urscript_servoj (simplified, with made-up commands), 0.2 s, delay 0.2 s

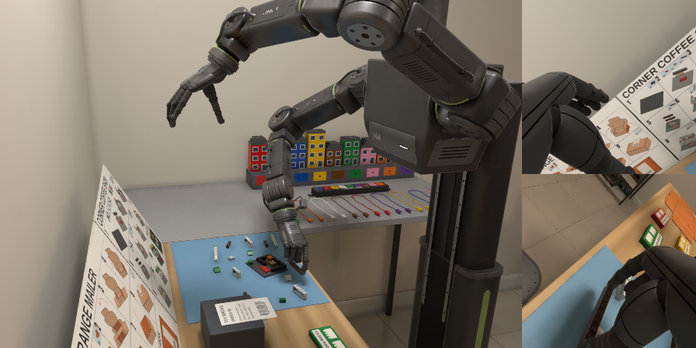R joints 48 53 -95 114 75 -37 -45, 305 -104 845, 1 0 -100, -15 99 0, 41, tips 13 2 104, 13 74 105, 5 37 53, -8 34 48, -18 35 43. L joints 124 12 -110 87 88 -69 76, 568 -22 1250, 0 0 -100, -100 0 0, 81, tips 13 10 103, 18 -89 104, 3 -90 105, -11 -90 102, -24 -88 86. Torso joints 835. Base. Camera 697 898 1412, -27 -92 -29, -96 27 1
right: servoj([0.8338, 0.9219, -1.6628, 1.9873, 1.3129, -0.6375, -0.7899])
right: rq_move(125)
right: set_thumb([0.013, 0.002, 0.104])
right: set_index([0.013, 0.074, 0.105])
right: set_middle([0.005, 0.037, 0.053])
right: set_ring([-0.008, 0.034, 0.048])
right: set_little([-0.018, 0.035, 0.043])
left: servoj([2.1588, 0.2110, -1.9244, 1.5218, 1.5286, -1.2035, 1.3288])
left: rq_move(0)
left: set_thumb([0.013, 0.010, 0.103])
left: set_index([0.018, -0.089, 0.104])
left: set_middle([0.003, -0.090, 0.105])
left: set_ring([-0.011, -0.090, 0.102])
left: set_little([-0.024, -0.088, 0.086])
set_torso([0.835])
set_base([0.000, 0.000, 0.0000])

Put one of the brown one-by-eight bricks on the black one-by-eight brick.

right: servoj([0.8483, 1.0557, -1.6193, 1.8300, 1.7510, -0.7641, -1.4173])
right: rq_move(172)
right: set_thumb([0.013, 0.012, 0.105])
right: set_index([0.014, 0.063, 0.105])
right: set_middle([0.005, 0.038, 0.053])
right: set_ring([-0.008, 0.035, 0.047])
right: set_little([-0.018, 0.034, 0.043])
set_base([0.000, 0.000, 0.0003])
